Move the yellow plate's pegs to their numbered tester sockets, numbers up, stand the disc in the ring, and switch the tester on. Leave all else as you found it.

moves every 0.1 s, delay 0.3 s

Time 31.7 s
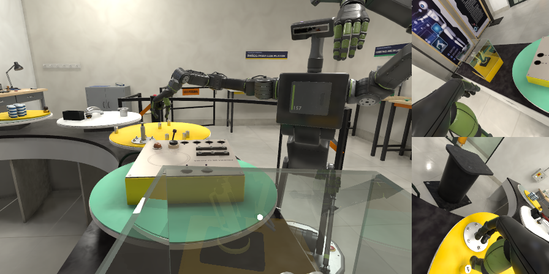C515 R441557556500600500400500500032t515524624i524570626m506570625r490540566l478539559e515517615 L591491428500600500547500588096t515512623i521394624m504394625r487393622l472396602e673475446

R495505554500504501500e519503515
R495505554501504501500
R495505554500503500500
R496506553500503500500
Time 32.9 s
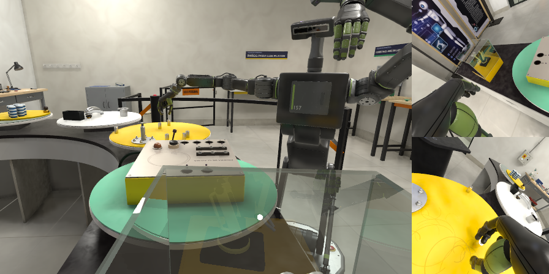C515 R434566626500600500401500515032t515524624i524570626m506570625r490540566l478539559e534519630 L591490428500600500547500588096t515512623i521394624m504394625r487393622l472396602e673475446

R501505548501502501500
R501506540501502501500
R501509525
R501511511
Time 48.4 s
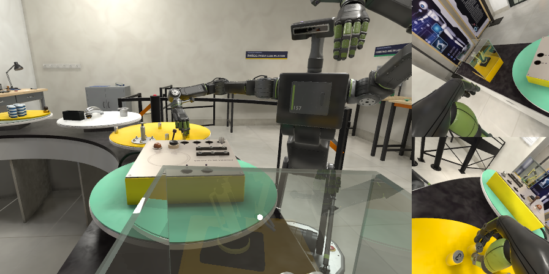C515 R468584570500600500545500411017t515530624i524563625m506562626r490540566l479539559e520525620 L591490428500600500547500588096t515512623i521394624m504394625r487393622l472396602e673475446

R501487500t500508498i500495499m499495498r500500497l501500497
R501477495
R501468488r500500497
R502468475t500510497i499495498m500495498r500501497l500500498
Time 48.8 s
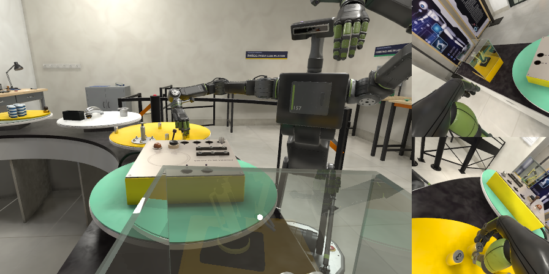C515 R468583570500600500545500411015t516532624i523562625m506562625r490540563l479539557e520525620 L591491428500600500547500588096t515512623i521394624m504394625r487393622l472396602e673475446

R503476460t500511497i499495498m500494498
R505482451t501513496i499494498r500501498l500501498
R507484448r500501498
R509485449l500501499
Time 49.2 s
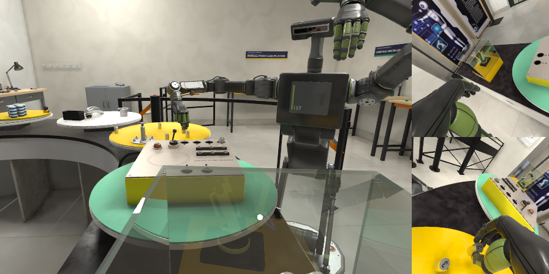C515 R468572565500600500545500410015t515532624i524562625m506561625r490540560l479539554e519523620 L591490428500600500547500588096t515512623i521394624m504394625r487393622l472396602e673475446

R512485450m500493497r499501499l500501499
R516484451
R519484452
R521485453r500501499l500501499
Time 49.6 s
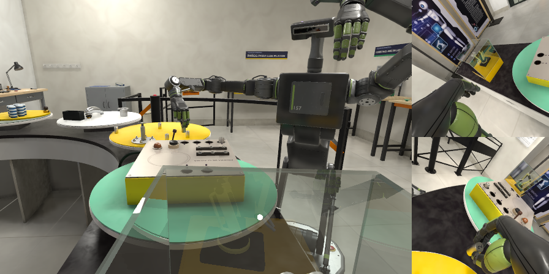C515 R470566543500600501545500411014t515532624i524562625m506561625r490541557l479540552e512522612 L591491428500600500547500588096t515512623i521394624m504394625r487393622l472396602e673475446

R523485454
R525486455
R528488456
R531490457
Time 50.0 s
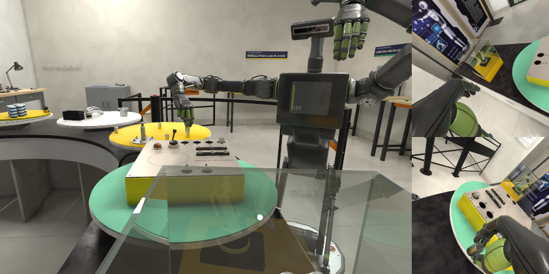C515 R477560522500600501545500411014t515532624i524562625m506561625r490542557l478541551e505522603 L591491428500600500547500588096t515512623i521394624m504394625r487393622l472396602e673475446

R534492458
R533495462
R530498467e493497477
R522502476e496497483
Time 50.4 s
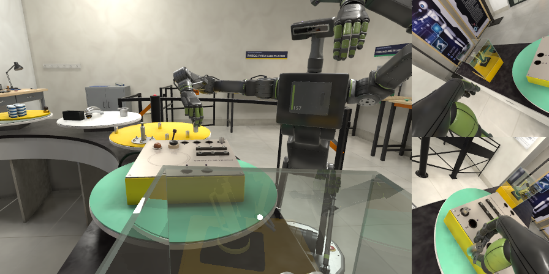C515 R489555503500600501545501411014t515532624i524562625m506561625r490542556l478542551e500521592 L591491428500600500547500588096t515512623i521394624m504394625r487393622l472396602e673475446

R512508487e499499492
R505509496
hold
hold
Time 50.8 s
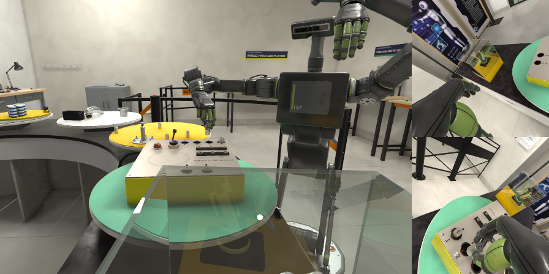C515 R501555488500600501545501411014t515532624i524562625m506561625r490542556l478542551e496520582 L591490428500600500547500588096t515512623i521394624m504394625r487393622l472396602e673474446

R502499501
hold
R501500501
R501503501
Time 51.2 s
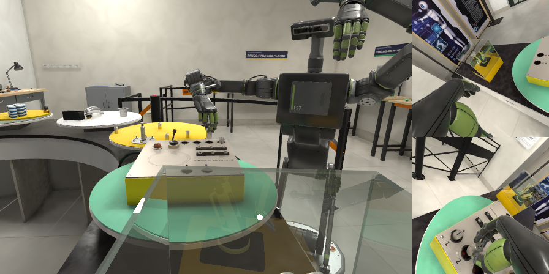C515 R502557487500600500545500411014t515532624i524562625m506561625r490542556l478542551e496521581 L591490428500600500547500588096t515512623i521394624m504394625r487393622l472396602e673475446

R501506501
R501508501
R501511501
R502513500
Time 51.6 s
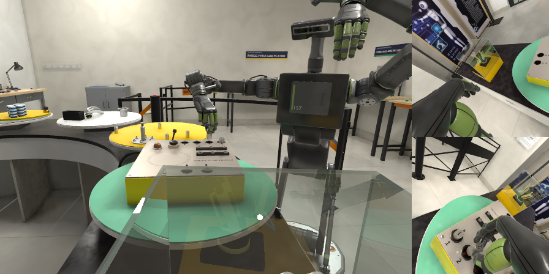C515 R502558487500600501545500411014t515532624i524562625m506561625r490542556l478542551e496521582 L591491428500600500547500588096t515512623i521394624m504394625r487393622l472396602e673475446

R502512500
R502511501
R501508501
hold
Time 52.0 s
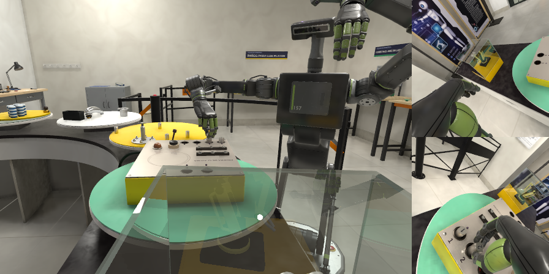C515 R502564487500600500545500411014t515532624i524562625m506561625r490542556l478542551e496522582 L591491428500600500547500588096t515512623i521394624m504394625r487393622l472396602e673475446

hold
hold
Rt500509498i499495499m500495498r500501500
Rt500503499i500498499m500498499
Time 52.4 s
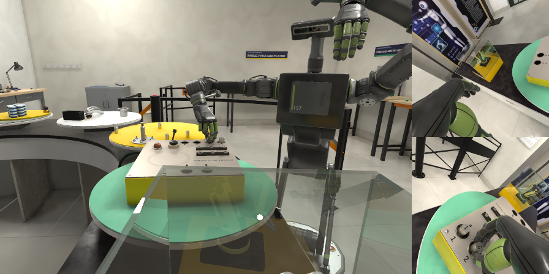C515 R502567487500600500545500411014t515532624i524562625m506561625r490542556l478542551e496522582 L591491428500600500547500588096t515512623i521394624m504394625r487393622l472396602e673475446

Rt500499500i500501500m500501500r500499500
Rt500497500i500504500m500504500r500499500
Rt500496500i500506500m500506500
Rt500493500i500508500m500509500r500499504l501498502
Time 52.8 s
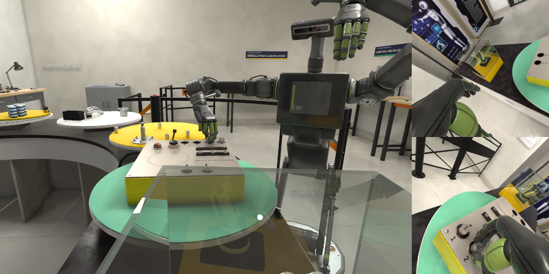C515 R502567487500600500545500411015t515531624i524561625m506561625r490543556l478542550e496522582 L591491428500600500547500588096t515512623i521394624m504394625r487393622l472396602e673475446

Ri500505500m500506500l500498505
Rt500497500r500499507l500499504
Rt500499500i499501500l500499506
Rr500500504
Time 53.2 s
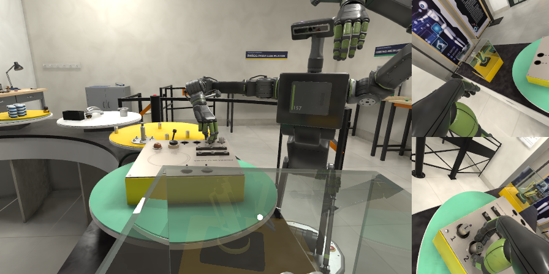C515 R502567487500600500545500411025t515527624i524567625m506567625r490541557l478541551e496522582 L591491428500600500547500588096t515512623i521394624m504394625r487393622l472396602e673475446

R501497500r500500502l501499504
R501490500r500500502
R500482502r500500502
R493479512
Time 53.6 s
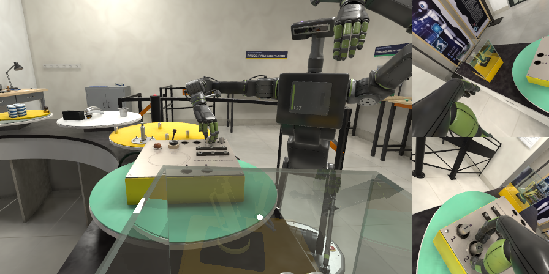C515 R502567487500600500545500411032t515523624i524570625m506570625r490540564l478539558e496522582 L591491428500600500547500588096t515512623i521394624m504394625r487393622l472396602e673475446

R483480523
R474489534
R469499541
R468504545
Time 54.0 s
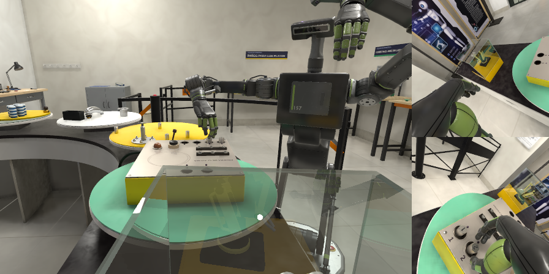C515 R500562489500600500545500411032t515523624i523570625m506571625r490540566l479539559e497522584 L591491428500600500547500588096t515512623i521394624m504394625r487393622l472396602e673475446

R470505546
R473505548500500501500
R477506550e515502526
R481506552e516504525 Le498501500
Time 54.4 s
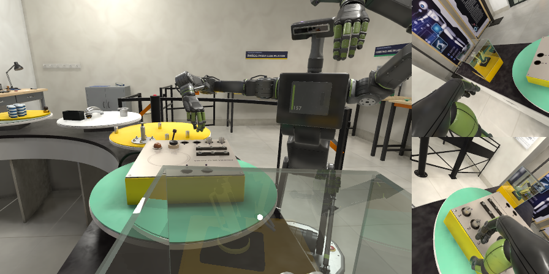C515 R487560506501600500545500411032t515523624i523570625m506571625r490540566l479539559e501522595 L591490428500600500547500588096t515512623i521394624m504394625r487393622l472396602e673475446

R483506553
R486505553
R490506554
R494505555
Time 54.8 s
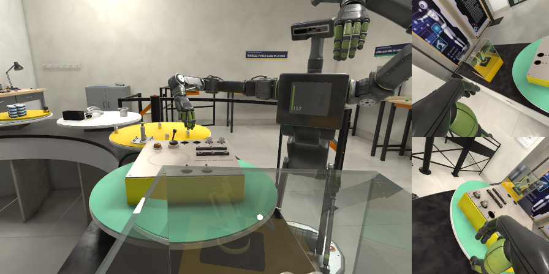C515 R476563527500600500545500411032t515523624i523570625m506571625r490540566l479539559e508522607 L591491428500600500547500588096t515512623i521394624m504394625r487393622l472396602e673475446

R496505556
R499506556e520504519 Le499500499
R502506554
R504507549
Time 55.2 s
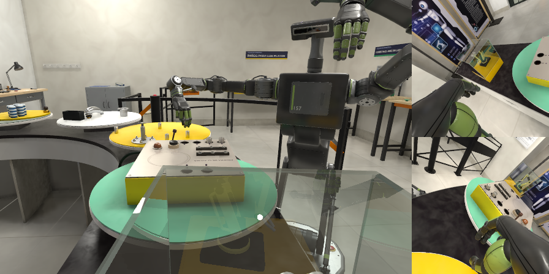C515 R471566551500600499545500411032t515523624i523570625m506571625r490540566l479539559e516522617 L591491428500600500547500588096t515512623i521394624m504394625r487393622l472396602e673475446

R504509542
R503511527
R502512511
R501508502
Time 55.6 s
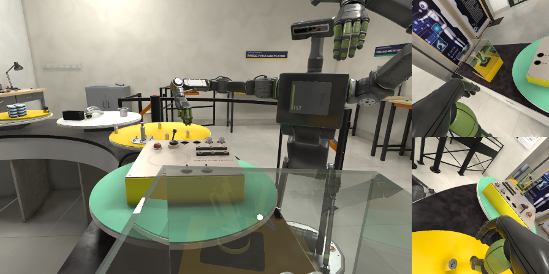C515 R471570574499600499545500410032t515523624i523570625m506571625r490540566l479539559e525524624 L591490428500600500547500588096t515512623i521394624m504394625r487393622l472396602e673475446

hold
hold
hold
hold
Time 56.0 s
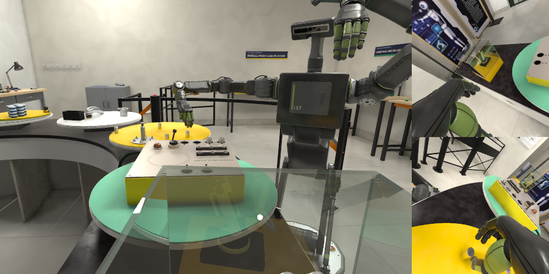C515 R472574581500600500545500411032t515523624i523570625m506571625r490540566l479539559e528524626 L591490428500600500547500588096t515512623i521394624m504394625r487393622l472396602e673475446

hold
hold
R500499499
hold
R501499499
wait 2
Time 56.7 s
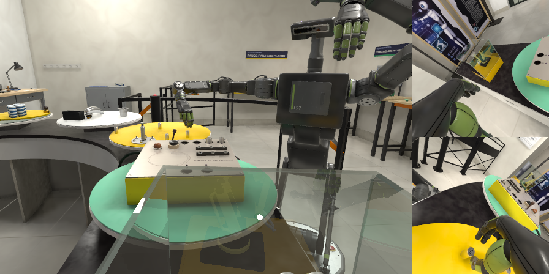C515 R472574581500600500545500411032t515523624i523570625m506571625r490540566l479539559e528524626 L591490428500600500547500588096t515512623i521394624m504394625r487393622l472396602e673475446

R500504500
R500510500
R500515500
R500518500
R500515500
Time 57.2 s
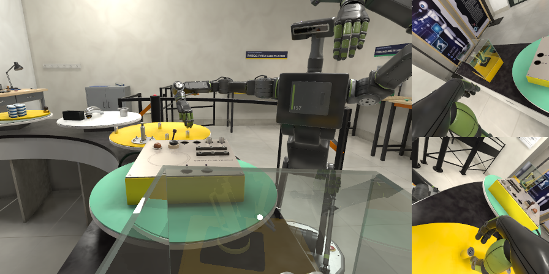C515 R472575581500600500545500410032t515523624i523570625m506571625r490540566l479539559e527524626 L591490428500600500547500588096t515512623i521394624m504394625r487393622l472396602e673475446

R501510500
R501505500
hold
hold
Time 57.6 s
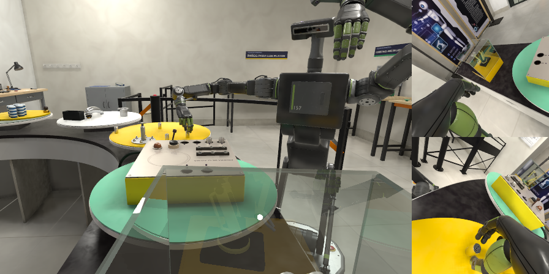C515 R471583581500600500545500411032t515523624i523570625m506571625r490540566l479539559e527526626 L591490428500600500547500588096t515512623i521394624m504394625r487393622l472396602e673475446

hold
Rt500510500i500490500m500490500
Rt500503500i500499500m500499500
Rt500503500i500497500m500497500
Rt500503500i500495500m500495500
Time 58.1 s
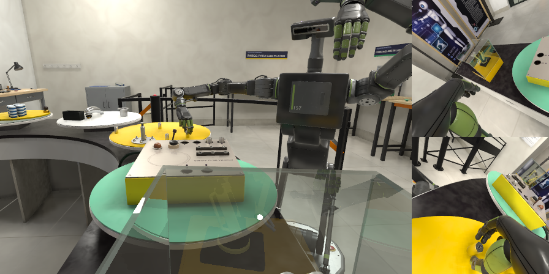C515 R471584581500600500545500410032t515523624i523570625m506570625r490540566l479539559e527526625 L591490428500600500547500588096t515512623i521394624m504394625r487393622l472396602e673475446

Rt500503500i500496500m500495500
Rt500504500i500495500m500495500
Rt500501500i500499500m500499500
Rt501506499i500496499m500497499r500500499l500501499
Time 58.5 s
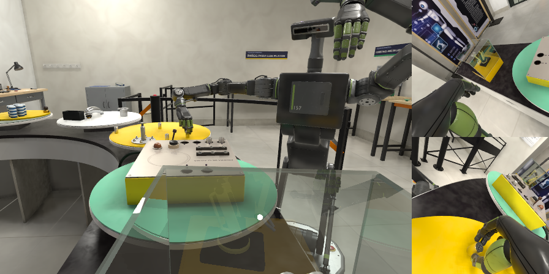C515 R471584581499600500545500411019t515529624i524564625m506564625r490540566l479539559e527526625 L591490428500600500547500588096t515512623i521394624m504394625r487393622l472396602e673475446

Rt501511497i499494498m500495498r500500497l500500497
R501499499t501514496i499493498m500494497l501500497
R501494499r500500497l501500497
R501485499t501513496i499492498m500493498r500500497l501501497
R500476494
R498468484t501511497i499493498m500495498r500500497l500500498
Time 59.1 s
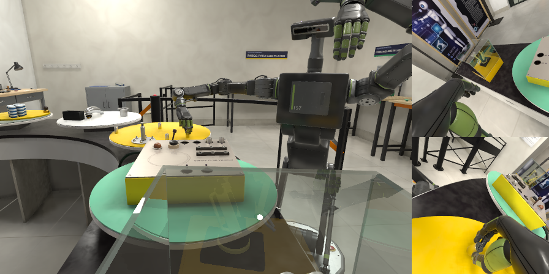C515 R471584581499600500545500410015t515532624i524562625m506561625r490540564l479539557e527526625 L591490428500600500547500588096t515512623i521394624m504394625r487393622l472396602e673475446

R496468470t501512496i498492497m500494497r500500497l500500498
R494477456l500500498
R493484447i498493498m500495498r500501497l500501498
R494486444t501514496
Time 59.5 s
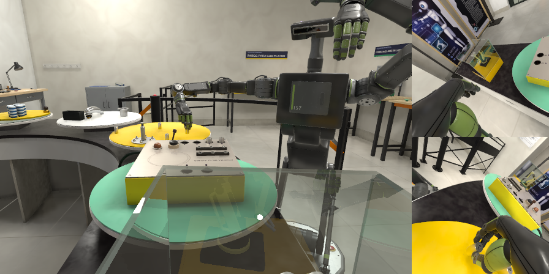C515 R471575578499600500545500411014t515532624i524562626m506560625r490540561l479540554e526524625 L591490428500600500547500588096t515512623i521394624m504394625r487393622l472396602e673475446

R498486444
R502486445i499492498r499501499l500501499
R505486446
R508485446
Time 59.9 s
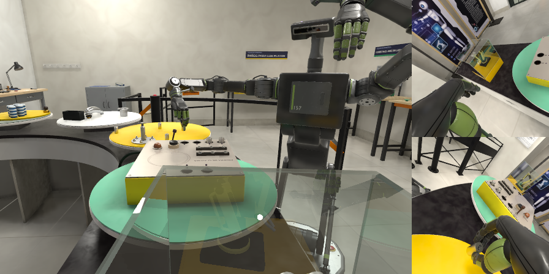C515 R468567558500600500545500411014t515532624i524562625m506560625r491541557l479540552e517523617 L591491428500600500547500588096t515512623i521394624m504394625r487393622l472396602e673475446

R511485446t501512496i498492497r500502499
R513486447
R517486448
R520486449
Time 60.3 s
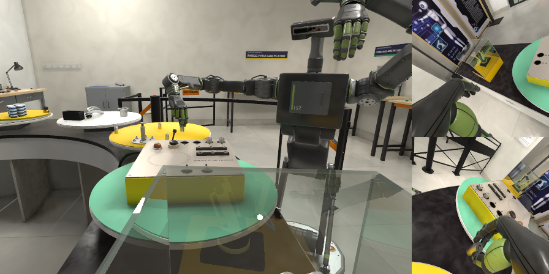C515 R469562534500600500545500411014t515532624i524562626m506561625r490542556l478541551e508522606 L591491428500600500547500588096t515512623i521394624m504394625r487393622l472396602e673475446

R524488450
R527490451t502513496
R527493454
R525496459e492496473 Le498500500
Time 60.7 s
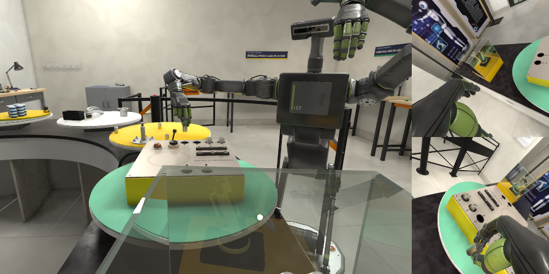C515 R476556511500600500545500411014t515532624i524561625m506560625r490543556l478541551e500521594 L591491428500600500547500588096t515512623i521394624m504394625r487393622l472396602e673475446

R520501470
R512507484
R506510495
hold
